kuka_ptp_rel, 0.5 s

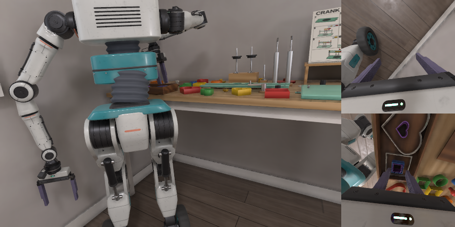R joints 103 44 -112 138 -83 83 47, 245 -195 882, -16 -16 -97, 70 -72 0, 53. L joints -6 40 -77 49 12 -9 69, 41 401 361, 0 0 -100, 0 100 0, 128. Torso joints 344. Base. Camera -868 -26 988, 95 -17 -26, -20 -98 -7

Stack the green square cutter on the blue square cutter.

R: PTP_REL {A1 8.37, A2 22.38, A3 -3.09, A4 -1.42, A5 0.75, A6 9.10, A7 -23.31}
R: GRIP(73.2)
L: PTP_REL {A1 -0.16, A2 0.47, A3 0.17, A4 0.84, A5 -0.09, A6 -0.33, A7 0.04}
SET_torso({t1 -2.0})
